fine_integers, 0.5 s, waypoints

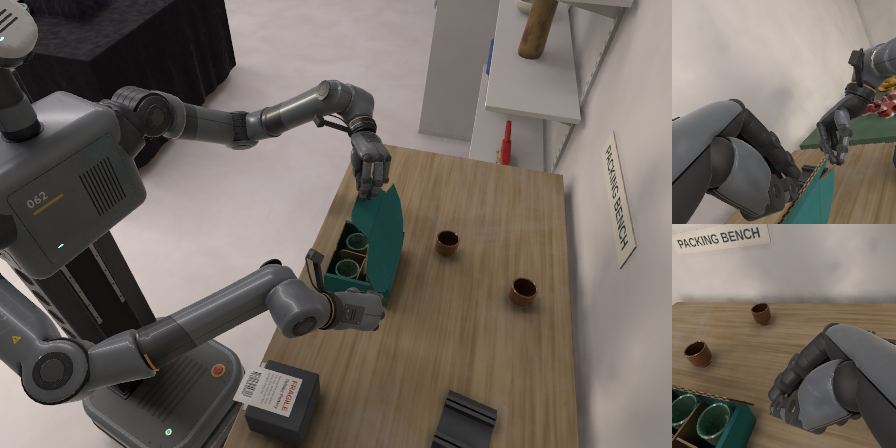R 652 181 175, -26 66 -70, 96 26 -11, 0, tips 16 42 123, 24 53 125, 6 52 124, -13 41 61. L 555 350 275, 27 -52 -81, -72 45 -53, 0, tips 17 -38 122, 24 -49 124, 6 -48 123, -13 -42 59. Base. Camera 871 -308 941, -35 60 -72, 86 50 0
65157,18062,17549,-15065,-18821,-5002,0,1626,4217,12335,2401,5311,12496,560,5181,12409,-1330,4113,6138,55537,35031,27534,-13265,26704,-9697,0,1679,-3800,12209,2369,-4944,12407,560,-4791,12304,-1338,-4159,5949,0,0,0

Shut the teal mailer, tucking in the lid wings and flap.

65173,18158,17642,-14967,-18881,-4956,0,1744,4608,12172,2401,5102,12479,560,5110,12381,-1327,4114,6193,53989,34707,25534,-12842,26370,-9648,0,1669,-3542,12267,2366,-5006,12386,560,-4973,12352,-1339,-4265,5736,0,1,-5
